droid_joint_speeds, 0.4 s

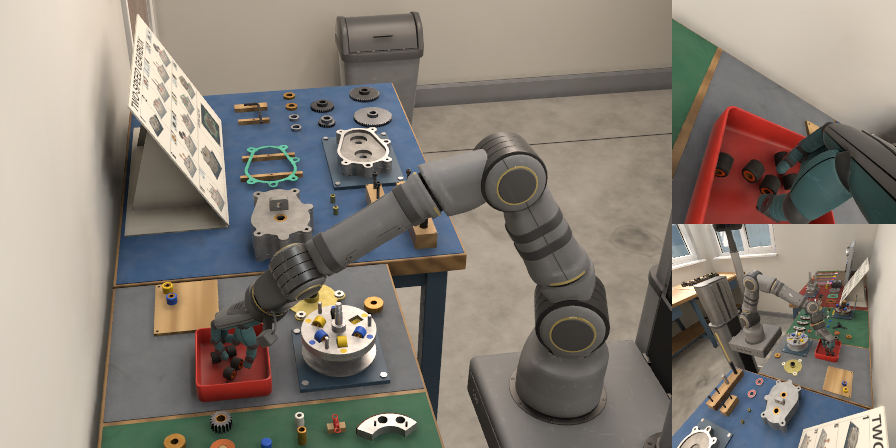R joints 18 19 18 102 -45 36 64, 554 -61 26, 0 0 -100, 83 -56 0, 16, tips 13 19 104, 13 59 106, 6 37 57. Torso joints 441. Base. Camera 547 993 979, -12 -82 -56, -99 15 -1

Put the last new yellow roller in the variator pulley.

[0.05, -0.04, 0.04, -0.07, 0.09, 0.08, -0.17, 0.79, 0.000, 0.000, 0.000, 0.000, 0.000, 0.000, 0.000, -0.001, 0.006, 0.000, 0.000, 0.000, 0.000]
